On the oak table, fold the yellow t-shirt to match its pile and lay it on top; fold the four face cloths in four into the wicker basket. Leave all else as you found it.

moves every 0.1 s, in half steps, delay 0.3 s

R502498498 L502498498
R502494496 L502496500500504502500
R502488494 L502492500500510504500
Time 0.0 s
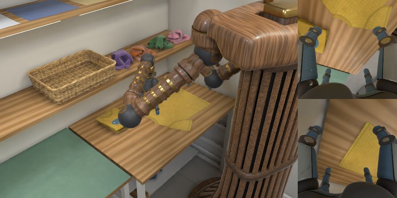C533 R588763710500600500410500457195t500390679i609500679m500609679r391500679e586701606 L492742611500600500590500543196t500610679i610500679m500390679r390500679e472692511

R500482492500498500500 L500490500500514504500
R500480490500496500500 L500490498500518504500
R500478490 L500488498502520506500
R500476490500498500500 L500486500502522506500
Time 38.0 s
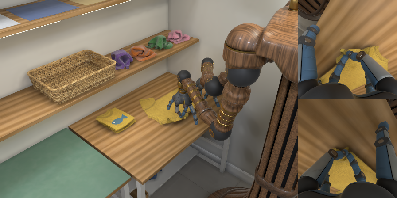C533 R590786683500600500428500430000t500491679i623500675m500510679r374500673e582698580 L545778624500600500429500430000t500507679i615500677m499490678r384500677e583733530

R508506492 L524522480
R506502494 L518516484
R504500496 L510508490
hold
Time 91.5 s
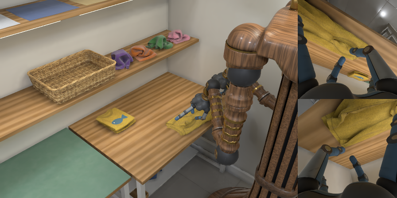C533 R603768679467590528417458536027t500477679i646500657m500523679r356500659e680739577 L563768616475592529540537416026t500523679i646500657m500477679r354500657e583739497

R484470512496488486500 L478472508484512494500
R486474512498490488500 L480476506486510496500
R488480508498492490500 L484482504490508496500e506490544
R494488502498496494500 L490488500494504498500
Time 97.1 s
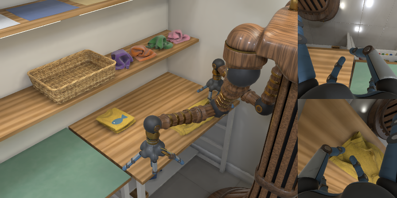C533 R607785676500600499427500432027t500477679i646500657m500523679r356500659e659738589 L497772507500600500510500401026t500523679i646500657m500477679r354500657e585717559

R498518498
R498514498
R498508500
hold
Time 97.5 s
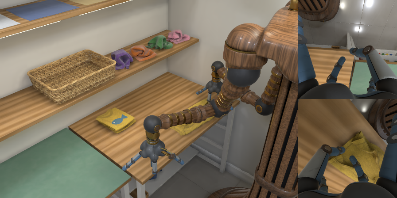C533 R606790676500600499427499432027t500477679i646500657m500523679r356500659e659738589 L497771507500600500510500401026t500523679i646500657m500477679r354500657e585717559

R500502498
Rm499500501
hold
Rt500502501m499497501r498500498
Rt500504500m500495500
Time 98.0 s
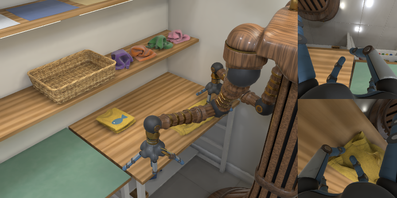C533 R606791676500600500427500432025t500478678i646500657m500523679r356500659e659738589 L497772507500600500510500401026t500523679i646500657m500477679r354500657e585717559

Rt500504500m500495500
Rt500505500m500494500
Rm500495500
Rt500504500m500495500
Rt500504500m500495500
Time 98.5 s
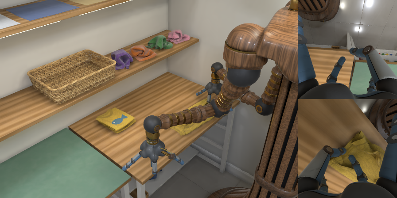C533 R606791676500600500427500432016t500482678i646500657m500518679r356500660e659738589 L497772507500600500510500401026t500523679i646500657m500477679r354500657e585717559

Rt500504500m500495500
Rt500504500m500494499
Rt500505500m500494499
Rt500504500m500494501
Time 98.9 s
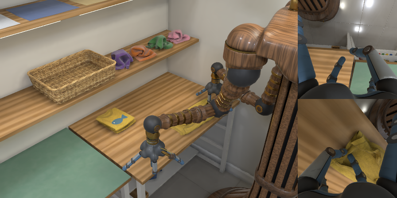C533 R606791676500600500427500432006t500487679i646500657m500513679r357500660e659738589 L497772507500600500510500401026t500523679i646500657m500477679r354500657e585717559

Rt500502500m500498499
Rt500514492i496500504m500479487r500500499
Rt500527482i493500506m500463471r503500503
Rt500533475i493500506m500453459r506500505
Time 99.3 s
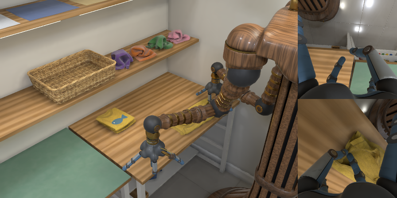C533 R606791676500600500427499432000t500490680i646500657m500509681r357500660e659738589 L497771507500600500510500401026t500523679i646500657m500477679r354500657e585717559

Ri492500506r507500505
Ri492500506r508500506
Ri492500506r508500505
Ri492500505r508500505
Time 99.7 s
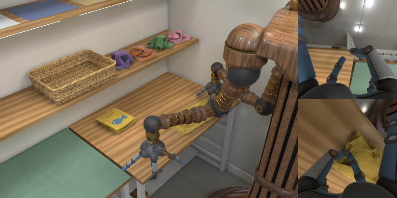C533 R606791676500600499427499432000t500491679i640500663m500509680r361500664e659738589 L497772507500600500510500401026t500523679i646500657m500477679r354500657e585717559

Ri492500505
Ri492500505r507500504
Ri492500505r507500504
Ri493500504
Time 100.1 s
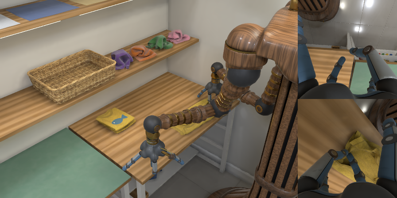C533 R606791676500600499427499432000t500491679i630500670m500509680r372500671e659738589 L497772507500600500510500401026t500523679i646500657m500477679r354500657e585717559

Ri496500502r504500502
Rr503500501
Ri498500501
Ri498500501r503500501
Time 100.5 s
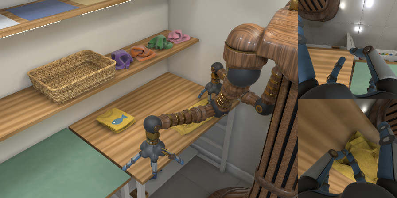C533 R606791676500600499427499432000t500491679i621500675m500509680r379500675e659738589 L497772507500600500510500401026t500523679i646500657m500477679r354500657e585717559

Rr503500501
Rr503500501
Ri499500500
hold
Ri499500500 L498500500
Ri498500501 L496498500498498502500e502504494
L494498500e504508490
L492498500498498502500e502508486
L490498500496498502500e502510484
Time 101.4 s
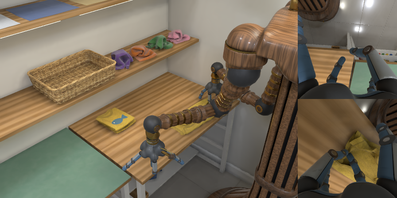C533 R606791676500600499427499432000t500491679i618500676m500509680r385500677e659738589 L496772507500600500510500401026t500523679i646500657m500477679r354500657e585717559

L486496502496496502500e502514480
L484496504496496502500e502516476
L484496504494496504500e504516474
L482498504494494504500e504518472
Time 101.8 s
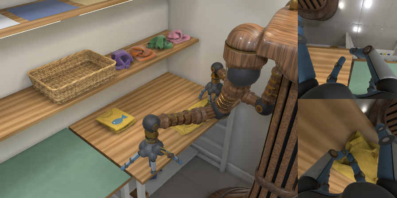C533 R606791676500600499427499432000t500491679i616500677m500509680r385500677e659738589 L494771507499600497512497401026t500523679i646500657m500477679r354500657e586719556

L480496506494494504500e502520468
L478496508494494506500e502520464
L478496508494494506500e502520462
L478496510494494506500e500522458
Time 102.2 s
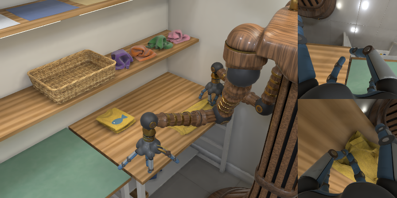C533 R606791676500600499427499432000t500491679i616500677m500509680r385500677e659738589 L490771508497600493516493402026t500523679i646500657m500477679r354500657e587723550

L478496514492494506500e500522456
L478496514492492508500e498522454
L478496518492492508500e498522450
L476496520494494510500e494522446
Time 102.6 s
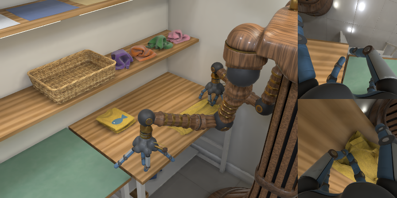C533 R606791676500600499427499432000t500491679i616500677m500509680r385500677e659738589 L485770511494599487521489403026t500523679i646500657m500477679r354500657e587727542

L476496522496494512500e490520446
L474496526500492512500e486520444
L472496532504494512500e482518440
L472494536510496512500e480516438
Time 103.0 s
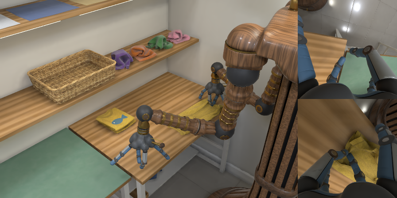C533 R606791676500600499427499432000t500491679i616500677m500509680r385500677e659738589 L479769514489597480528484405026t500523679i646500657m500477679r354500657e587732531

L476494540516498512500e478514438
L480494544518498510500e476512436
L486494548520498508500e474510434
L494496548522500506500e474508430
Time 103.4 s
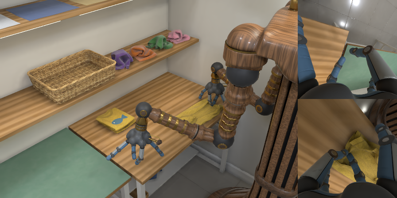C533 R606791676500600499427499432000t500491679i616500677m500509680r385500677e659738589 L473768522481596481534488407026t500523679i646500657m500477679r354500657e583736518

L502498548524500502500e474506430
L512500546524500498500e472502430
L520504540520502494500e474500428
L526508530516502492500e474498428
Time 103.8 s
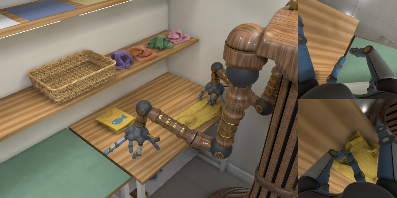C533 R606791676500600499427499432000t500491679i616500677m500509680r385500677e659738589 L469768532475597493536503407026t500523679i646500657m500477679r354500657e577738503

L526508520514504492500e474494430
L524508506510506492500e474492430
L518506496506508494500e472488432
L512504488502510496500e470484434
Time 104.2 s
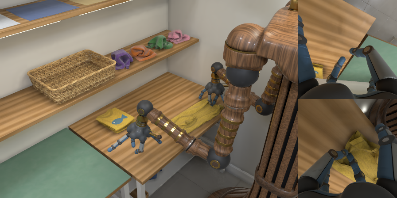C533 R606791676500600499427499432000t500491679i616500677m500509680r385500677e659738589 L473769542478597506536514408026t500523679i646500657m500477679r354500658e571738487

L510502482502510496500e468482436
L508502478500512496500e468480436
L506500476498512496500e466478440
L506498478498510496500e464474442
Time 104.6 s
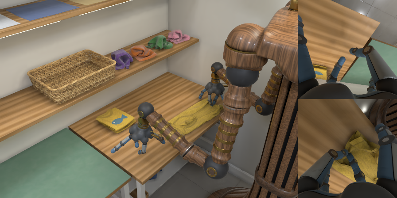C533 R606791676500600499427499432000t500491679i616500677m500509680r385500677e659738589 L477771542483598510532515407026t500523679i646500657m500477679r354500658e565736472

L506498478498508496500e464472444
L506498476498508496500e466470446
L506496478498508496500e466470450
L506496478498508496500e466468452
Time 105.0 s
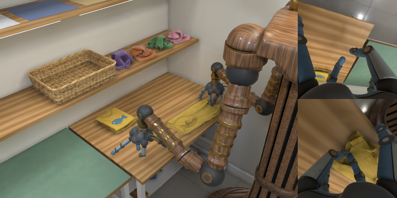C533 R606791676500600500427500432000t500491679i616500677m500509680r385500677e659738589 L478771537486599510525513404026t500523679i646500657m500477679r354500658e557731458

L508496478498508496500e466468456
L508494478496506496500e466468460
L506492478496506494500e466466464
L506494478496506494500e468466466
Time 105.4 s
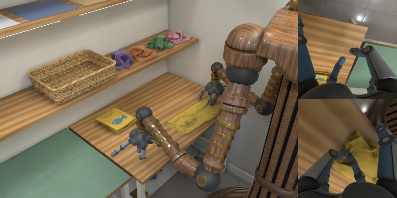C533 R606791676500600500427500432000t500491679i616500677m500509680r385500677e659738589 L479771532489599509520511403026t500523679i646500657m500477679r354500658e550724446

L506494480496504496500e470468468
L506492482498504496500e472468472
L506492480498504496500e474468474
L506492482496504496500e474470478
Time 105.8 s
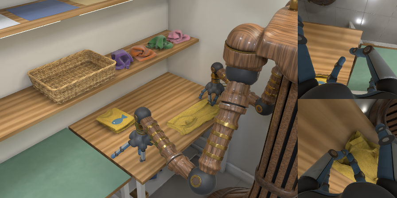C533 R606791676500600500427500432000t500491679i616500677m500509680r385500677e659738589 L480770527493600506515507401026t500523679i646500657m500477679r354500658e543716438

L504492484496504496500e476474482
L504492486e478474484
L504494486498502496500e480476484
L504494488498502496500e482480488
